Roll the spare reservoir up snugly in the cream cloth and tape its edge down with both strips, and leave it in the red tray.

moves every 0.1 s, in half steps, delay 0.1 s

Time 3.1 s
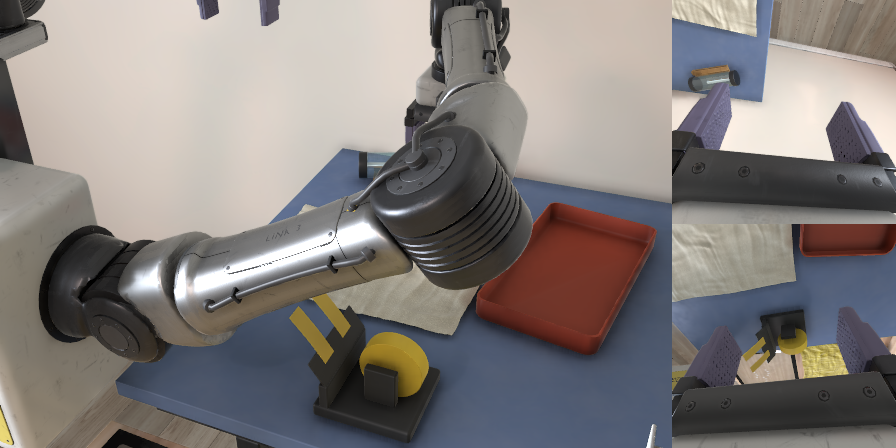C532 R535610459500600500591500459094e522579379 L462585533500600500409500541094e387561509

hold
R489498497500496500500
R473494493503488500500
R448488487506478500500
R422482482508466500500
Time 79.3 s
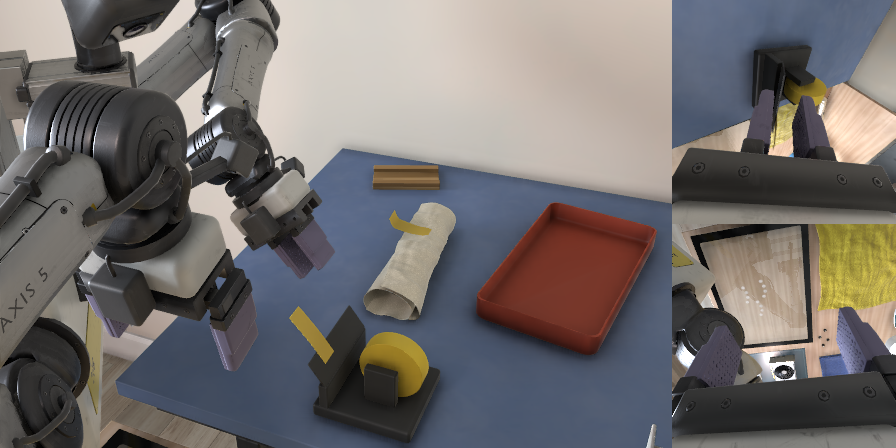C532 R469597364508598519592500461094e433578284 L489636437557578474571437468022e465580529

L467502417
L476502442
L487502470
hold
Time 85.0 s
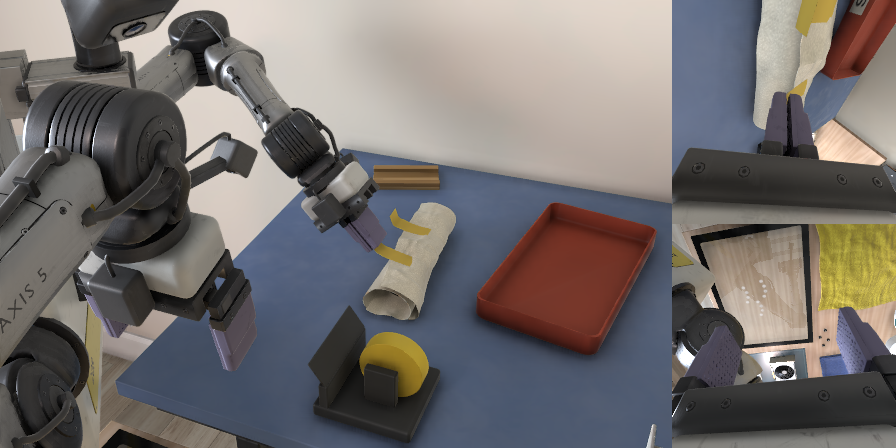C532 R469597364508598519592500461094e433578284 L511653479559576474570435469001e442605560

L508536497510500524540
L507522496507500516540
L501508499503500506540
L499500501501500501540
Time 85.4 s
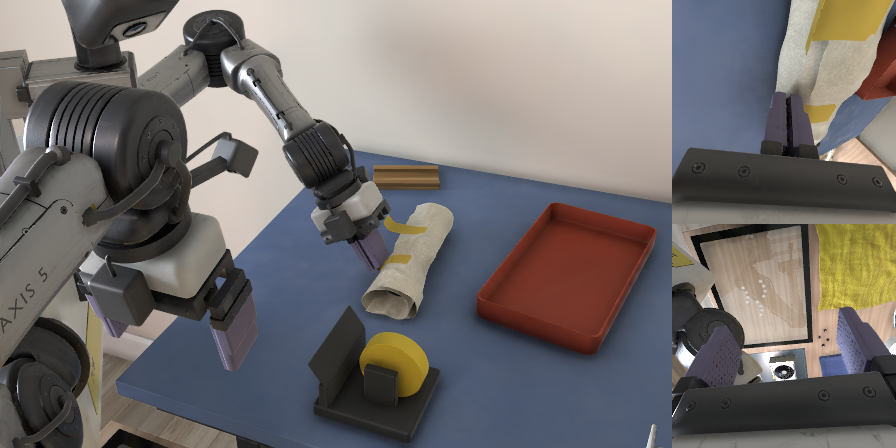C532 R469597364508598519592500461094e433578284 L512661478546587480579450465011e449604556

L499500501500500500540
hold
hold
hold
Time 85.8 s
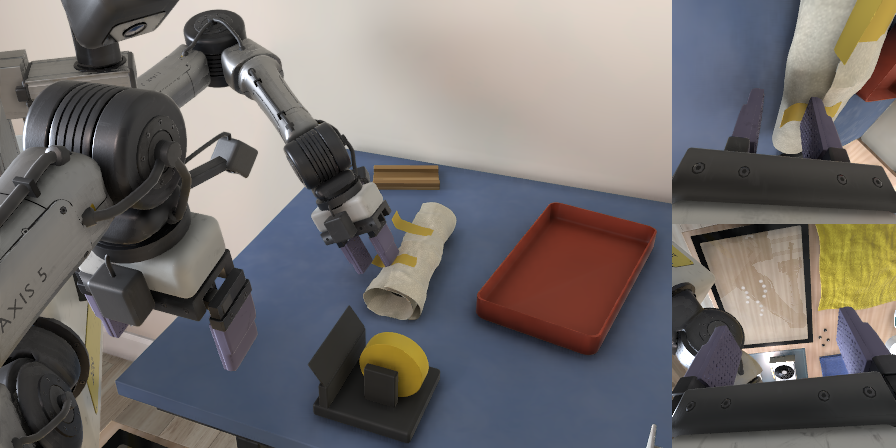C532 R469597364508598519592500461094e433578284 L512661479546587480579450465047e449604556

hold
hold
hold
hold
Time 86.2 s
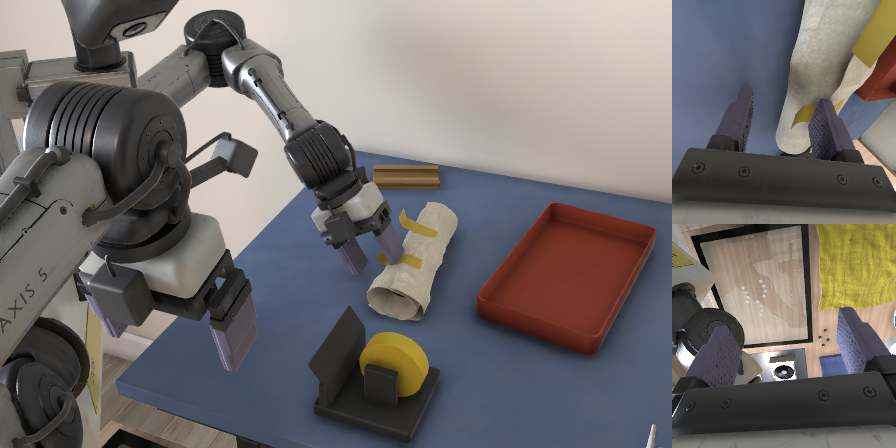C532 R469597364508598519592500461094e433578284 L512661479546587480579450465055e449604556

hold
hold
L493482504
L484462507500498500515
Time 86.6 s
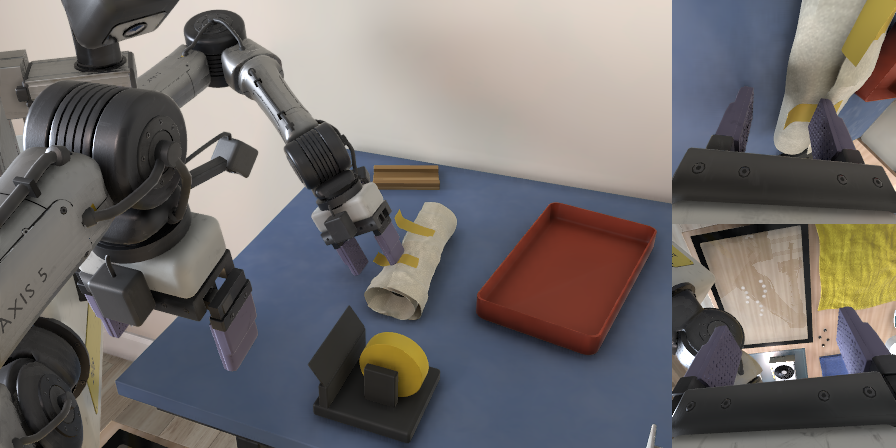C532 R469597364508598519592500461094e433578284 L512661479546587480579450465055e448603556

L482448513499488501500e475468506
L483450514496476507500
L494468517492452517500
L506490517489428525500
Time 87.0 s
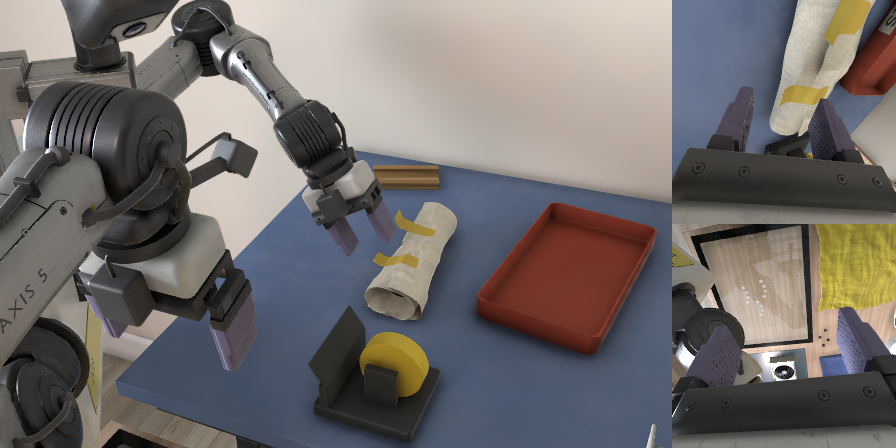C532 R469597364508598519592500461094e433578284 L508651481545588483584452476060e444597557

L514502517487416530500e532478470
L514506517489414531500e534478469
L511506517487412533500e532484470
L510506516487412533500e531488472
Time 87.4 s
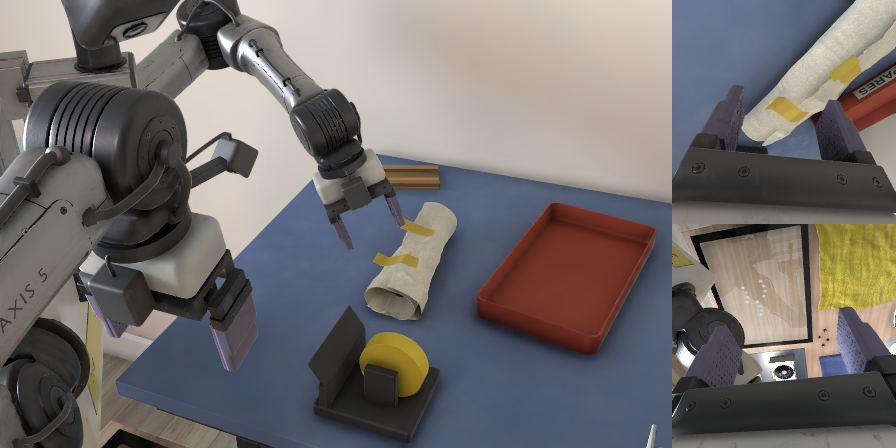C532 R469597364508598519592500461094e433578284 L511651485530595499590472533070e451594551

L511506517487412533500
L511508514489416531500
L513518510490428527500
L516528504492446520500
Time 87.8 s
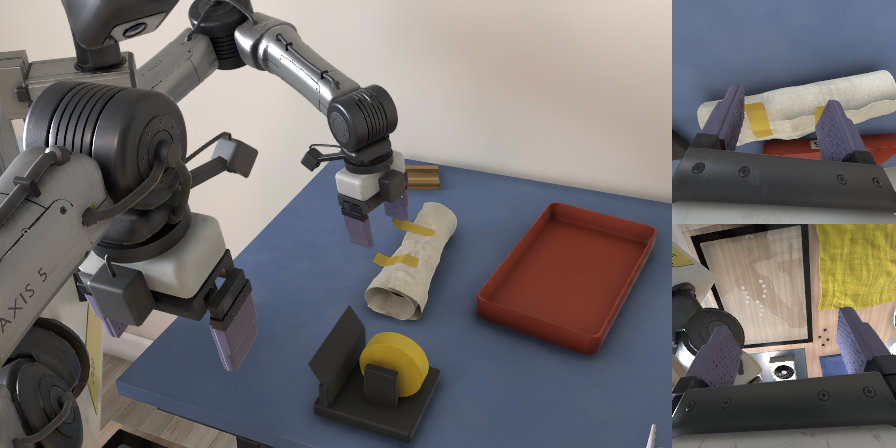C532 R469597364508598519592500461094e433578284 L513652488510599502562492578070e455593547

L523530494496470510500
L532522487e530506476
L545508480500498500500e534498466
L555496476500500500500
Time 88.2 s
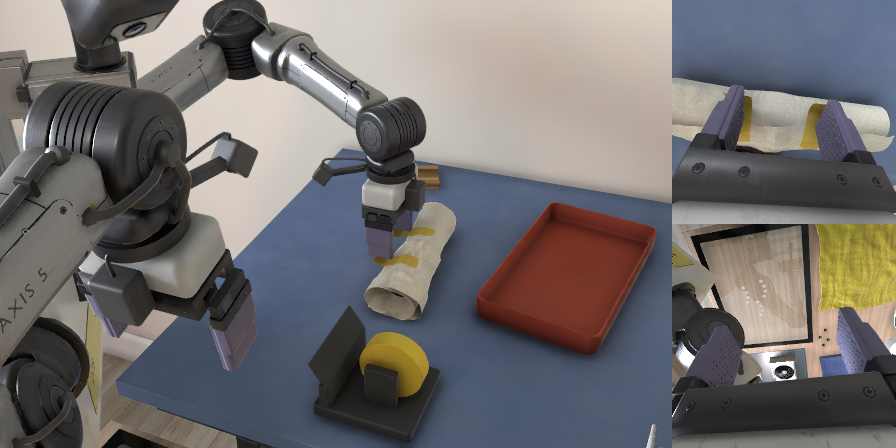C532 R469597364508598519592500461094e433578284 L518658487500600500540500592070e462596542

L561494473
L562498471
L562502471
L561502473
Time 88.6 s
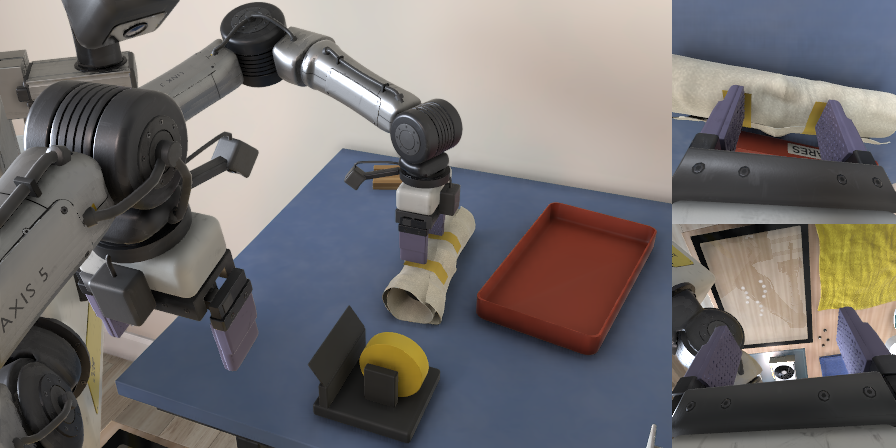C532 R469597364508598519592500461094e433578284 L529656482500600500540500592070e469597535

L555502476
L542502480
L511502494
L480502509e487490516
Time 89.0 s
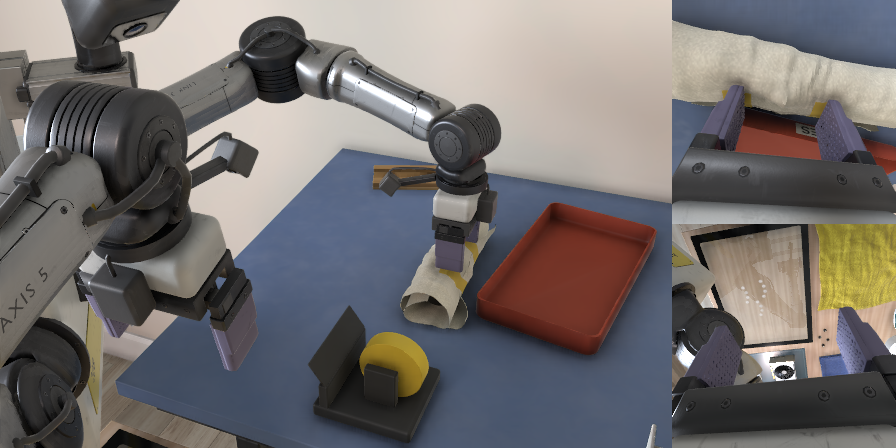C532 R469597364508598519592500461094e433578284 L541656476500600500540500592070e476599525

L458502520
L446502523
L444502526
L445502524
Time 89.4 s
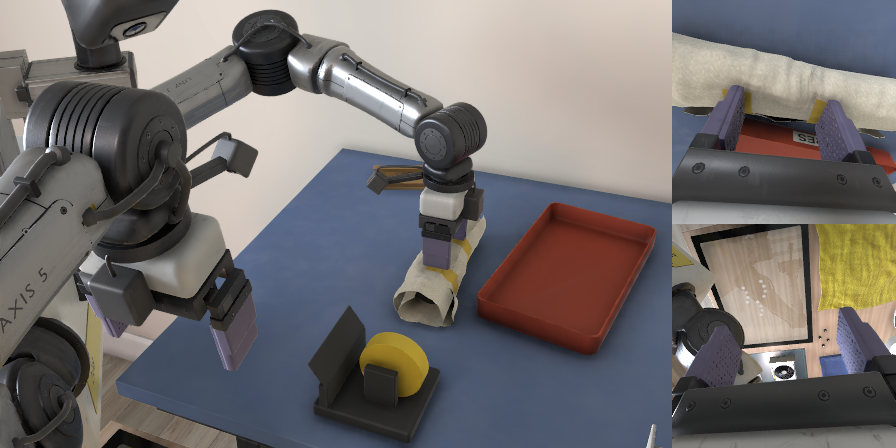C532 R469597364508598519592500461094e433578284 L534656480500600500540500592070e472597531

L452502520
L460504517
L469504514
L475502511
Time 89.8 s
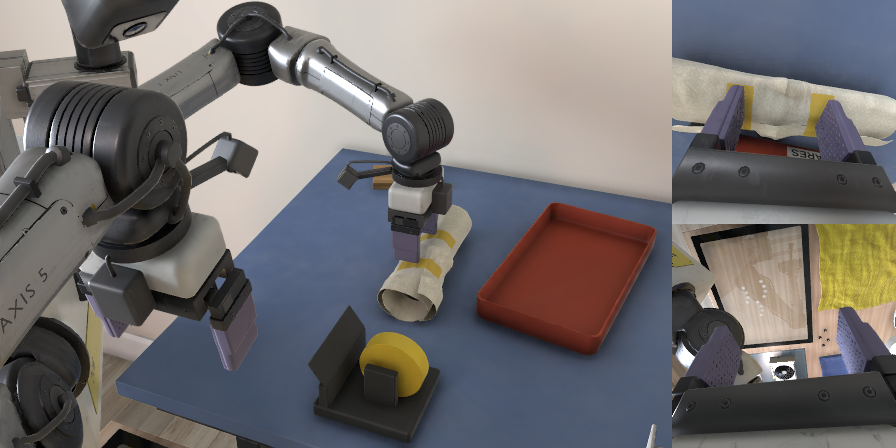C532 R469597364508598519592500461094e433578284 L524657484500600500540500592070e464596540

L484484507500504500500e486486509
L496466501501514499508e492480500
L504466499501540496500e496488499
L508480497503566494500e499500501
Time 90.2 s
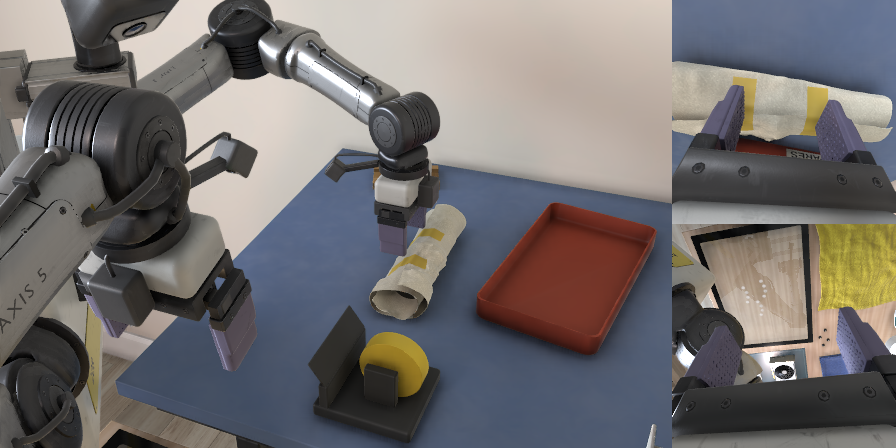C532 R469597364508598519592500461094e433578284 L521652486501600500547499588070e462594541

L508492497504584490500e499506504
L510498496504592490500e499512507
L510500496504594487500e497514508
L510500496504594487500e496514510
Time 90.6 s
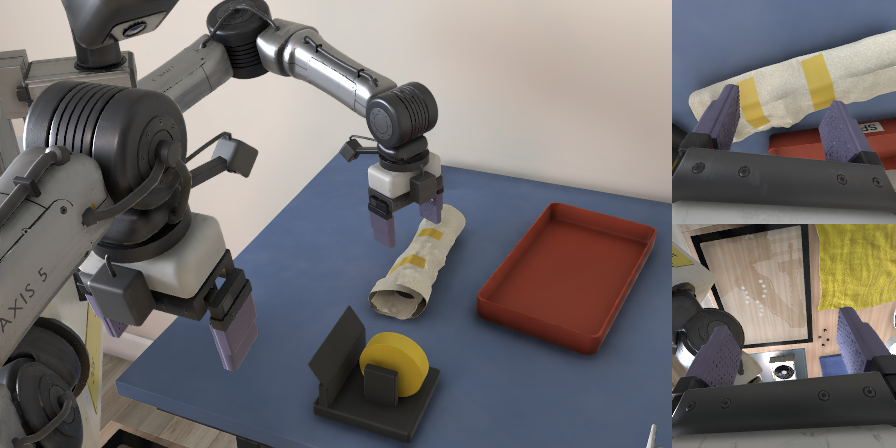C532 R469597364508598519592500461094e433578284 L523651485507600500584494553078e462595542

L510500496504594490500e496514510
L510500496504592490500
L508500494504580490500
L506500497503564492500
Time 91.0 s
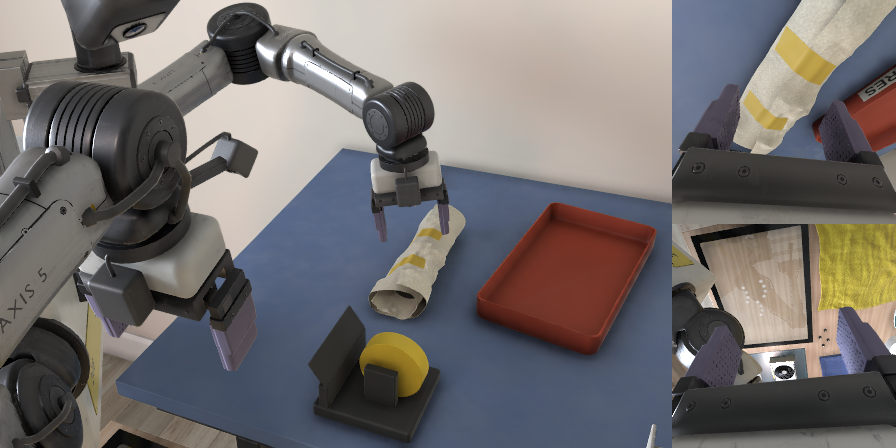C532 R469597364508598519592500461094e433578284 L525651484514599496598486489078e461599544

L504500499501536496500
hold
L500500500500502500500
hold
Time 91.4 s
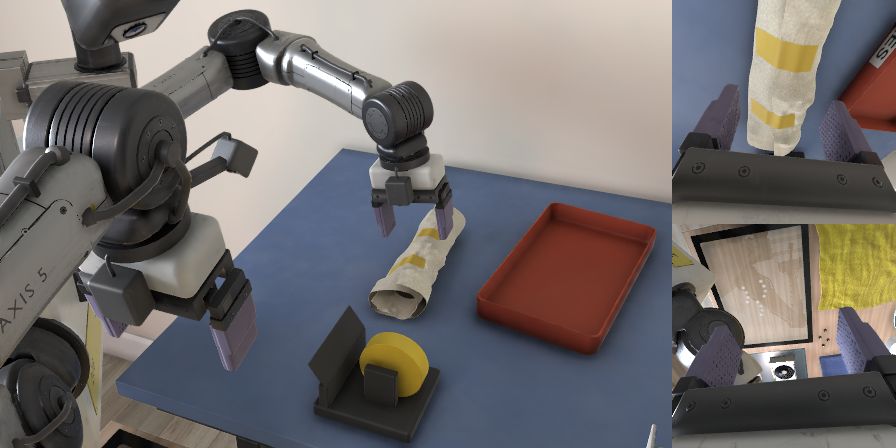C532 R469597364508598519592500461094e433578284 L526651484516598493590483461078e461601545

hold
L501516499
L503534497
L504548496500502500500e510516496
